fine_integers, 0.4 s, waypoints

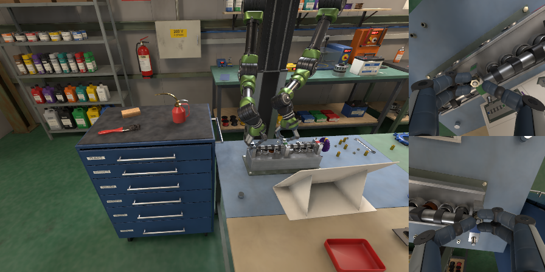R 533 -265 156, 1 -1 -100, 25 -97 1, 1, tips 0 -10 127, 12 9 131, -12 7 130. L 487 -79 158, -1 0 -100, 63 78 -1, 16, tips 0 17 129, 12 -17 132, -12 -16 131. Base. Camera 1364 -581 802, -83 4 -56, 6 100 -2
53260,-26521,15581,31097,3971,170,107,0,-1006,12678,1152,943,13068,-1152,680,12979,48724,-7943,15842,-10390,-29547,103,1603,0,1674,12942,1151,-1662,13175,-1151,-1616,13132,0,0,0

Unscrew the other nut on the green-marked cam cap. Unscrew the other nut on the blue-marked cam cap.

53019,-26549,15579,27440,15335,32,0,0,-853,12607,1152,642,12975,-1151,524,12981,48981,-8263,15692,-23665,-20633,10,722,0,1227,12944,1151,-1063,13027,-1151,-1122,13086,11,39,1
